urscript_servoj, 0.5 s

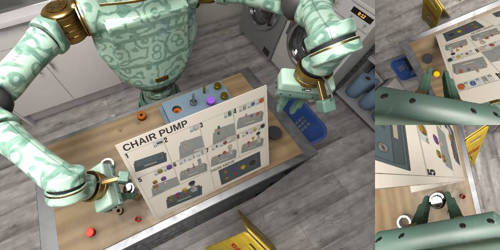R joints 99 47 -98 80 136 -86 -37, 558 -246 115, 0 37 -93, 100 0 0, 34. L joints 105 33 -77 73 142 -136 58, 571 233 255, 0 -1 -100, -55 -84 1, 24. Torso joints 320. Base. Camera 754 -124 729, -45 17 -87, 40 92 -3
servoj([1.7261, 0.8281, -1.7022, 1.3985, 2.3760, -1.5025, -0.6407]) # right
rq_move(176) # right
servoj([1.8241, 0.5818, -1.3509, 1.2705, 2.4846, -2.3807, 1.0171]) # left
rq_move(200) # left
set_torso([0.320])
set_base([0.000, 0.000, 0.0000])

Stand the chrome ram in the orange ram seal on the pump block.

servoj([1.7901, 0.9070, -1.6962, 1.5192, 2.4038, -1.5535, -0.5627]) # right
rq_move(198) # right
servoj([1.8248, 0.5834, -1.3515, 1.2746, 2.4857, -2.3803, 1.0194]) # left
set_base([0.000, 0.000, -0.0002])
